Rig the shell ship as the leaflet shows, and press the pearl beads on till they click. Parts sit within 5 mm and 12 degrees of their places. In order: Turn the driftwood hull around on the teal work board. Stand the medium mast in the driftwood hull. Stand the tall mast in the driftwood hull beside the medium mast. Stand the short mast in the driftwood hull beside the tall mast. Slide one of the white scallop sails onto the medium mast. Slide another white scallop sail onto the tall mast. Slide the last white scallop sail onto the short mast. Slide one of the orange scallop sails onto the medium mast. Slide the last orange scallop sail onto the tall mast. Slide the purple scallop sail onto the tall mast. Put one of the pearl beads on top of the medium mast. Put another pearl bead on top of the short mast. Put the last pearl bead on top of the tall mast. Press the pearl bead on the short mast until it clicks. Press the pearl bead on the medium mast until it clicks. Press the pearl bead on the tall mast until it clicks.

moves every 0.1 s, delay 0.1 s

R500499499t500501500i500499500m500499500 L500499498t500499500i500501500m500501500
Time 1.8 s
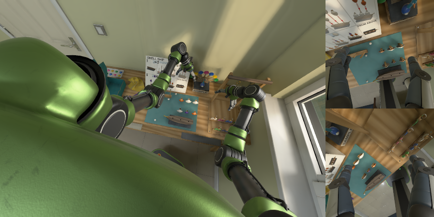C563 R607677359503599514555510417126t500425646i512574647m488574647e577643261 L545676410510599511585497447126t500575645i512426647m488426647e489631334

R498501498500498499500t500509500i500491500m500491500 L497501498t500491500i500509500m500509500
R496504498500495498500t500512500i500488500m500488500 L493505498501501499500t500488500i500512500m500512500
R492510497499490496500t500511499i500489499m500489499 L485511498502503497500t500489500i500511500m500511500
R487517496499485493500t500510499i500490499m500490499 L478518498504505495500t500489500i500511500m500511500
R481524494498477490500t500511500i500489500m500489500 L469525496505506494500t500489500i500511500m500511500
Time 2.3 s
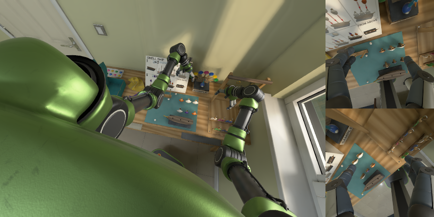C563 R606678358504599514560509420108t500437646i512562647m488562647e577643260 L543678410512599512584497446109t500564646i512438647m488438647e487633333

R475530493498470489500t500512500i500488500m500488500 L461531492506507492500t500489500i500511500m500511500
R470533492499466489500t500507501i500495501m500495501 L457533489507508491500t500489500i500511500m500511500
R467534492500464489500t500520499i500485500m500485500 L456533486508508490500t500489500i500511500m500511500
R465534491501463490500t500504500i500497500m500497500 L459531483509508489500t500489500i500511500m500511500
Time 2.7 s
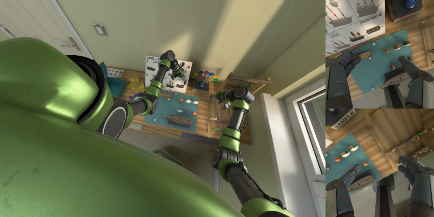C563 R599688357512598515582498443083t500449646i512550647m488550647e573645259 L531688408521596517579493439083t500551646i512451647m488451647e479640327

R463533490501462492500t500517498i500486499m500486499 L461528480510507489500t500489500i500511500m500511500
R462532489502461494500t500493500i500504500m500504500 L463525477510506489500t500489500i500512500m500512500
R459532488502461496500 L465523475510506489500t500488500i500512500m500512500
R457531486503461498500i500507500m500507500 L467520473511506489500t500488500i500512500m500512500
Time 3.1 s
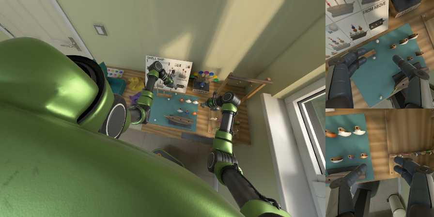C563 R587700354515596522598489485061t500462645i512540647m488540647e569647256 L518698402535590525572491431056t500537646i512464647m488464647e470647315

R455530484504461499500 L470517471512505489500t500487500i500513500m500513500
R453528481504461501500 L472513469512505489500t500494498i500505499m500505499
R452527479504461503500 L474510467513504489500t500482494i500514496m500514496
R451526475504461505500 L476507465513504489500t500495499i500504499m500504499
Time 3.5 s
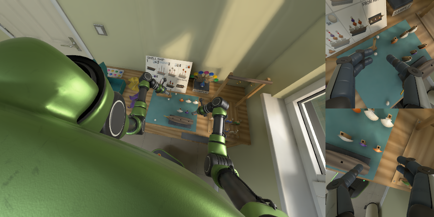C563 R571711349504595531594486531077t500452646i512547647m488547647e565649253 L508705393549580534566492426028t500523646i512478647m488478647e464653300

R450525472505462506500 L479505464514503489500t500486496i500512497m500512497
R453521471505465507500 L483502467514502490500t500505503i500497502m500497502
R458517472504470508500 L487500470512501491500t500495499i500505499m500505499
R468512477502477507500 L491498477510501493500t500508503i500495502m500495502
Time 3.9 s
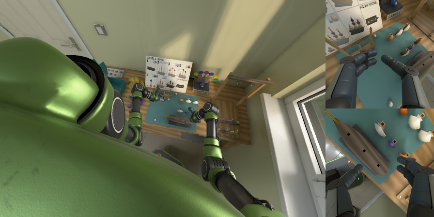C563 R554719340483593533572488569078t500452646i512547647m488547647e562650249 L500707381560566545562496422008t500512643i512486645m488486645e463655285

R478508483501484505500 L494498483507501496500
R488505490501490503500 L496498490504500498500
R494502495
hold
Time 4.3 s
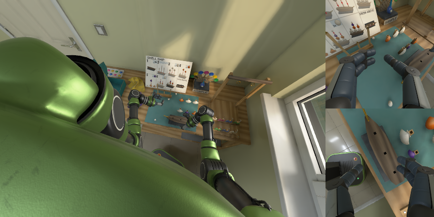C563 R544723334470591530555491583078t500452646i512547647m488547647e561651248 L498706375564558550562500421019t500519645i512482646m488482646e464655277

hold
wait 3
R501499498 L500499498
hold
hold
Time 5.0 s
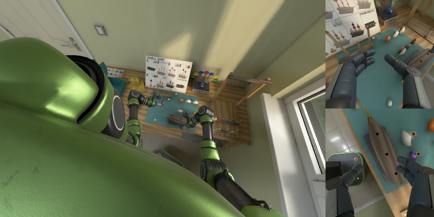C563 R544723333469590530554491584078t500452646i512547647m488547647e560651248 L498706375564558550562500421021t500519645i512482647m488482647e464655277

hold
B500499501
B503493510
B508483526
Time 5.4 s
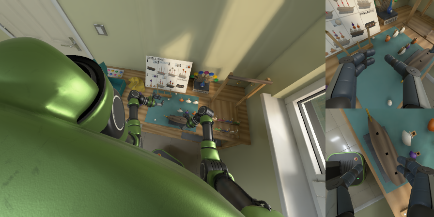C563 R544723333469590530554491584078t500452646i512547647m488547647e561651248 L498706375564558550562500421021t500519645i512482647m488482647e464655277

L502498498 B513472544
B517463557
B520457566
B522455569
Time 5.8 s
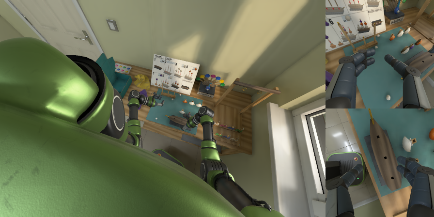C563 R545723333469590530554491584078t500452646i512547647m488547647e560651247 L499705374564558550562500421021t500519645i512482647m488482647e464655277

B521456568
B519461561
B515469550
L497500500 B511479535
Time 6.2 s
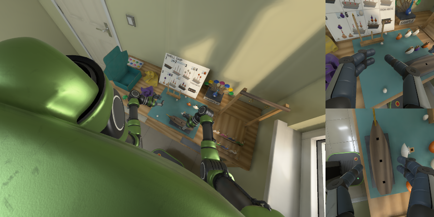C563 R543723334469590530554491584078t500452646i512547647m488547647e557651248 L497705375564558551562500421021t500519645i512482647m488482647e461655278

B505489517
hold
hold
hold
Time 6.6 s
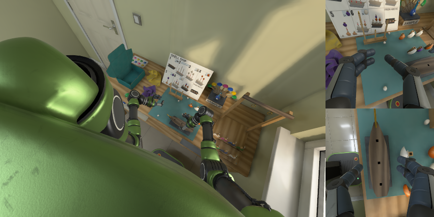C563 R543723333469590530554491584078t500452646i512547647m488547647e560651247 L497706374564558551562500421021t500519645i512482647m488482647e463655276

hold
hold
hold
hold
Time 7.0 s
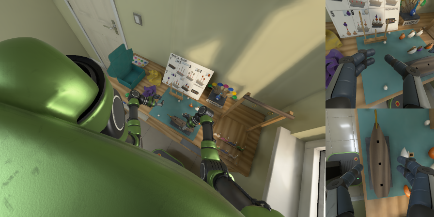C563 R544723333469590530554491584078t500452646i512547647m488547647e561651248 L498706375564558550562500421021t500519645i512482647m488482647e464655277

hold
hold
hold
hold
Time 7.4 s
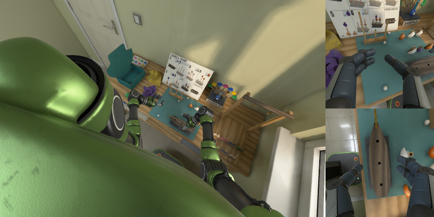C563 R544723333469590530554491584078t500452646i512547647m488547647e560651248 L498706374564558550562500421021t500519645i512482647m488482647e464655276

hold
R500508500t500501500i500499500m500499500
R499516501t500507500i500495500m500495500
R498522502t500503500i500498500m500498500
R498523501t500509500i500493500m500493500
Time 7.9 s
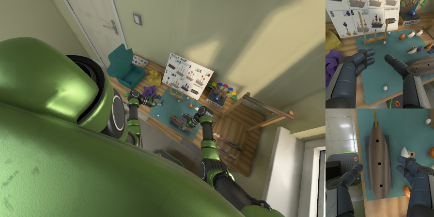C563 R544726333469590530554491584075t500454646i512545647m488545647e560651249 L498706375564558550562500421021t500519645i512482647m488482647e464655277

R499522500t500498500i500501500m500501500
R500520499
R500519499
R500516499
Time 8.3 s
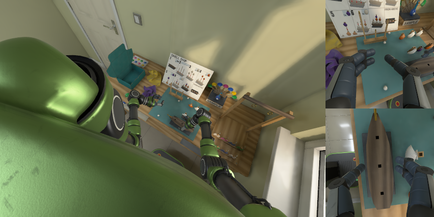C563 R543734334469590529554491584070t500456646i512543647m488543647e561649252 L498706374564558550562500421021t500519645i512482647m488482647e464655276

R500511499t500499500
hold
hold
Rt500504500i500496500m500496500
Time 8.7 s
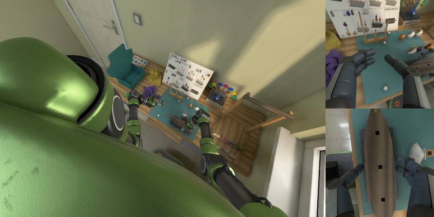C563 R543738334469590530554491584073t500454646i512545647m488545647e561648255 L498706374564558550562500421021t500519645i512482647m488482647e464655276

Rt500505500i500495500m500495500
hold
Rt500505500i500495500m500495500
Rt500505500i500495500m500495500
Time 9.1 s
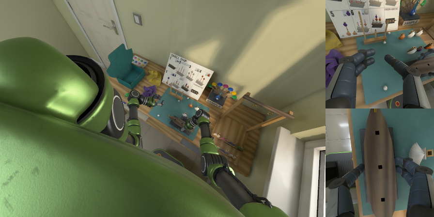C563 R543738334469590530554491584064t500459646i512540647m488540647e561648255 L498706374564558550562500421021t500519645i512482647m488482647e464655276

Rt500505500i500495500m500495500
Rt500505500i500495500m500495500
Rt500505500i500500499m500495500
Rt500502500i500501500m500495500
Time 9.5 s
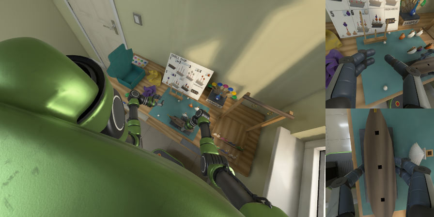C563 R543738334469590530554491584054t500464646i512537647m488535647e561648255 L498706374564558550562500421021t500519645i512482647m488482647e464655276

Rt500499500m500495500
Rt500510498i500491499m500493499
Rt500521494i500483497m500485496
Rt500529490i500478495m500479494
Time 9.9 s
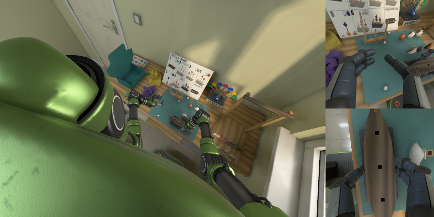C563 R543738334469590530554491584051t500466645i512536647m488532647e561648255 L498706374564558550562500421021t500519645i512482647m488482647e464655276

hold
Ri500478495m500478494
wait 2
R501489499
R501479499
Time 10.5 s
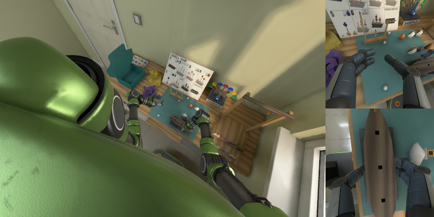C563 R543738334469590530554491584049t500468645i512535646m488532647e561648255 L498706374564558550562500421021t500519645i512482647m488482647e464655276

R500470499
R499465497501497500500
R499469495504487499500
R498475494508476497500
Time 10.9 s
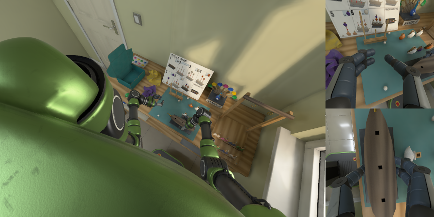C563 R543729333469590530552490585049t500468645i512535646m488532647e560650251 L498706374564558550562500421021t500519645i512482647m488482647e464655276

R498483494509467497500
R497487494509463497500
R497491494507461499500
R496494494505461499500
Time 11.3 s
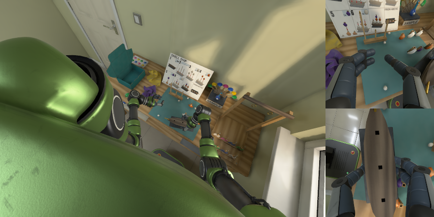C563 R542724332461589525517480597049t500468645i512535646m488532647e560650251 L498706374564558550562500421021t500519645i512482647m488482647e464655276

R497496494504461500500
R497496496504461500500
R497497496502460500500
R497496497501460500500
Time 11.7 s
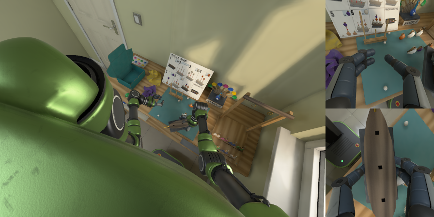C563 R540724330453588509471475592049t500468645i512535646m488532647e559647257 L498706374564558550562500421021t500519645i512482647m488482647e464655276

R497496497499460499500
R497497498499461499500
R498497499499461498500
R498497500499461498500
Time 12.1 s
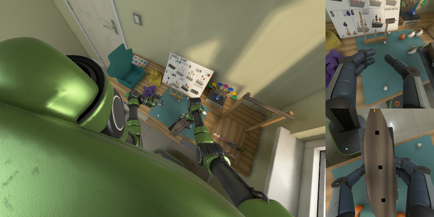C563 R539724329455588486432476569049t500468645i512535646m488532647e556643266 L498706374564558550562500421021t500519645i512482647m488482647e464655276

R499497500498461497500
R499498501498461495500
R500498502499461494500
R500498503499461494500
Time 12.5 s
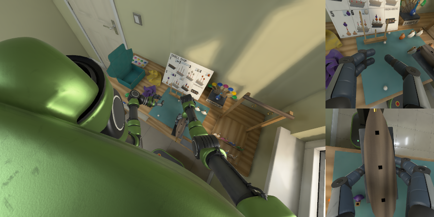C563 R539724329470589465407480530049t500468645i512535646m488532647e550638273 L498706374564558550562500421021t500519645i512482647m488482647e464655276

R500498503500461495500
R500499504500461495500
R501500504501461496500
R501500505501461496500
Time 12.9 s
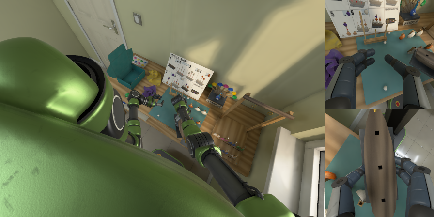C563 R540724330495590456402487484049t500468645i512535646m488532647e544635275 L498706374564558550562500421021t500519645i512482647m488482647e464655276

R502502505502461497500
R502505505502461497500
R502513504501463498500
R502520505501465499500
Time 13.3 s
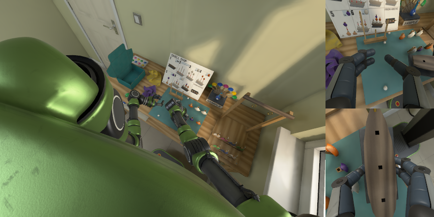C563 R541726332518590461420491441049t500468645i512535646m488532647e541639269 L498706374564558550562500421021t500519645i512482647m488482647e464655276

R502523504500470500500
R502522503501476500500
R501514502501485500500
hold
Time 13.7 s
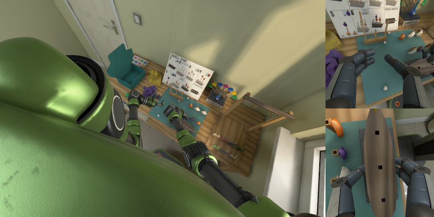C563 R542735334531590470445491417049t500468645i512535646m488532647e541642265 L498706374564558550562500421021t500519645i512482647m488482647e464655276

hold
hold
hold
R500499499500501501500
R501502499499501502500
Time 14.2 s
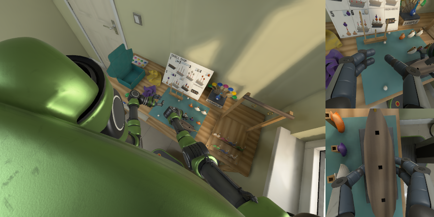C563 R542736335532590471448492415049t500468645i512535646m488532647e541642264 L498706374564558550562500421021t500519645i512482647m488482647e464655276

R501504499499501502500
R501506498499501502500t500520495i500483497m500483496
Rt500507499i500494499m500494499
Rt500499500i500501500m500501500
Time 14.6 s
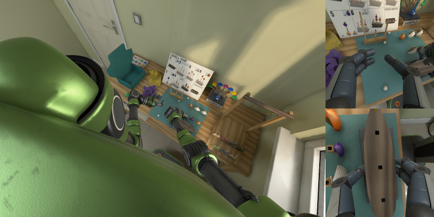C563 R542738334530590470447489416049t500468645i512536646m488532647e540641266 L498706374564558550562500421021t500519645i512482647m488482647e464655276

Rt500498500i500502500m500502500
Rt500497500i500502500m500502500
Rt500496500i500503500m500503500
Rt500489501i500510500m500512500
